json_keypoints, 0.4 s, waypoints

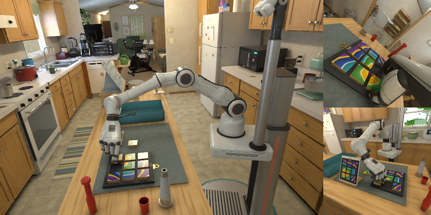R 689 328 46, 8 2 -100, -27 96 0, 32, tips 21 30 176, 22 102 178, 9 64 89, -14 60 80, -31 59 73. Base. Camera 264 1161 694, 18 -91 -38, -98 -18 -5
{"arm": {"points": [679.0, 325.5, 166.0, 695.7, 303.4, 46.4, 681.5, 353.3, 46.4], "thumb": [21.2, 30.1, 176.5], "index": [21.6, 102.1, 178.2], "middle": [9.2, 64.5, 88.7], "ring": [-14.0, 60.2, 80.0], "little": [-30.9, 59.0, 72.8]}, "base": [0.0, 0.0, 0.000]}

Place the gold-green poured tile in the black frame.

{"arm": {"points": [678.1, 325.7, 164.9, 694.5, 304.1, 45.3, 680.6, 353.0, 45.4], "thumb": [21.1, 29.9, 176.5], "index": [21.5, 102.5, 178.7], "middle": [9.2, 64.5, 88.6], "ring": [-14.2, 60.6, 79.8], "little": [-30.3, 59.0, 72.8]}, "base": [-0.1, 0.0, 0.000]}
